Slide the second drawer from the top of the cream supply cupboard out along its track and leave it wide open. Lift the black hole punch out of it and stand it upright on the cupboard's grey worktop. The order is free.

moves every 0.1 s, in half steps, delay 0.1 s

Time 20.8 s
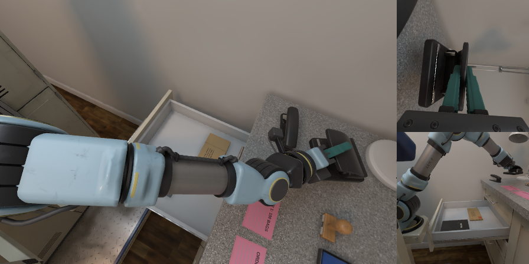C561 R593594290591519537521402498009e451551262

R515556487
R503540497
R497528500
R498524501
R498516501
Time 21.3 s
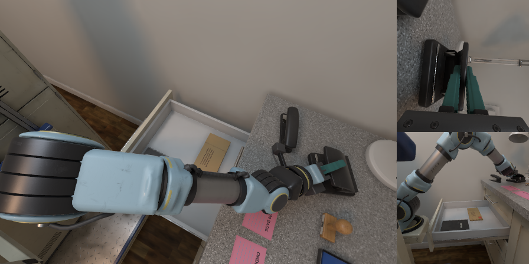C561 R598608287592522533525403497009e458557262

hold
hold
R498506501498500501517
hold
hold
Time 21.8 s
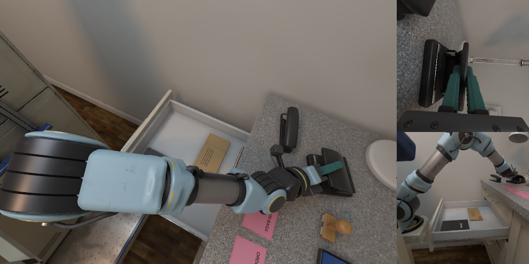C561 R598610287592522533524403497014e458558263

R499498498
R495496497500500500509
R481494493
R463488488500500500517
R447482482
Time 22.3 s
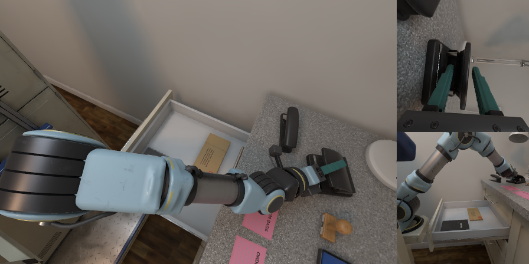C561 R596610286592522533525403497035e457557262

R438474480500500500526
R432464477
R433454479501500502519e435460499
R447458482
R461468486
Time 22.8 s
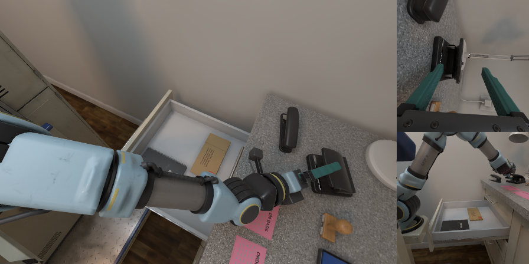C561 R580602280592523532525403497079e442546263

R479482494
hold
hold
hold
hold
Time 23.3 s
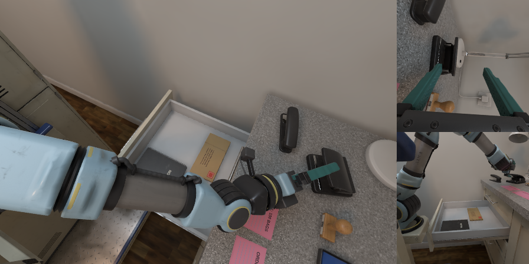C561 R575598279592523532525403497080e437543264

hold
hold
hold
hold
hold
